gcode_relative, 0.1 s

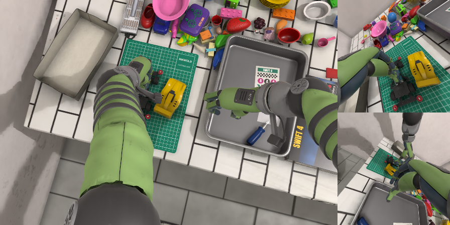R 660 -15 669, 1 0 -100, 10 99 0, 36, tips 15 16 147, 23 66 144, 6 67 144. L 692 223 586, -13 0 -99, -99 2 13, 0, tips 15 -32 146, 22 -46 142, 6 -48 142. Camera 454 86 1480, 21 5 -98, 24 -97 0

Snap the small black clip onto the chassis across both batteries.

T2 G91 G1 X-0.1 Y-0.3 Z2.5 A0.0 B0.0 C0.0 S10.3
T2 M100 (index) 0.0 -1.6 0.5
